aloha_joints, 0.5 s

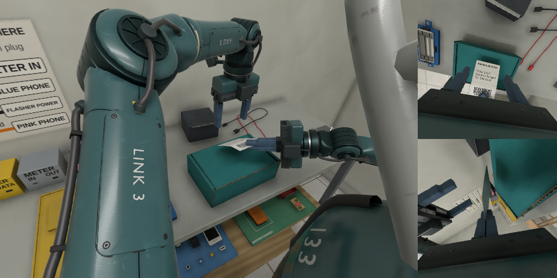R joints 35 64 -45 137 -125 25 121, 416 -83 159, 55 80 -23, -34 -3 -94, 0. L joints 121 -6 -116 59 -50 84 65, 499 -63 192, 1 0 -100, 15 -99 0, 76. Torso joints 294. Base. Camera 79 184 499, 72 -31 -62, -37 -93 4
[2.109, -0.109, -2.018, 1.038, -0.866, 1.464, 1.138, 0.69, 0.618, 1.125, -0.787, 2.395, -2.184, 0.429, 2.116, 0.00, 0.294, 0.000, 0.000, 0.000]

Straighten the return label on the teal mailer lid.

[2.069, -0.103, -2.039, 1.085, -0.895, 1.397, 1.155, 0.37, 0.604, 1.088, -0.812, 2.351, -2.197, 0.413, 2.078, 0.00, 0.294, 0.000, 0.000, 0.000]
